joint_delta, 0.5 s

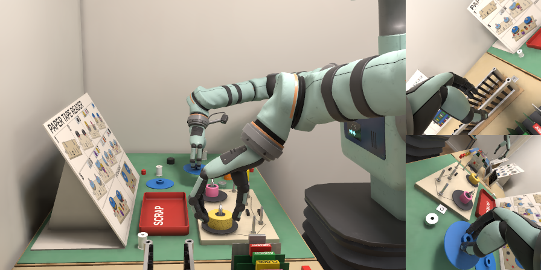R joints 33 82 -30 106 130 -71 -36, 441 -314 63, 0 -1 -100, 25 97 -1, 15, tips 13 21 105, 18 49 106, 3 48 105. L joints 108 93 -98 137 81 -72 99, 449 250 175, 0 0 -100, -100 0 0, 35, tips 12 -15 105, 18 -63 105, 4 -63 105. Torso joints 204. Base. Camera 530 802 438, -9 -97 -25, -100 8 3

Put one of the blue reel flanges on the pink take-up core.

R619461435664368524765485t500512497i500492497m500496498 L500500500500500500500499t500500500i500500500m500500500 B500500500
